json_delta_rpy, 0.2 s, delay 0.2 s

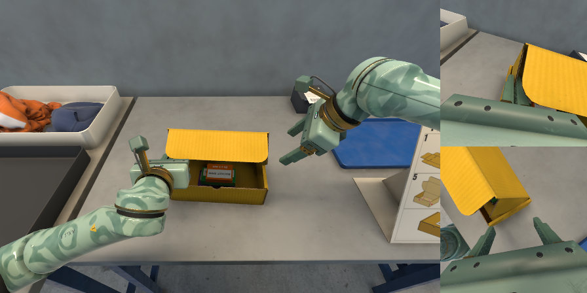R 480 -166 176, 28 37 -89, 91 -39 13, 81. L 484 119 138, 92 -2 -39, 0 -100 3, 3. Base. Head 0 46. Camera 146 0 515, 70 0 -72, 0 -100 0

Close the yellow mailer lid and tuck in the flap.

{"right": {"position": {"x": 5.4, "y": 18.7, "z": 18.5}, "rotation": {"roll": 7.5, "pitch": 7.7, "yaw": 7.5}, "grip": 0.95}, "left": {"grip": 0.03}}
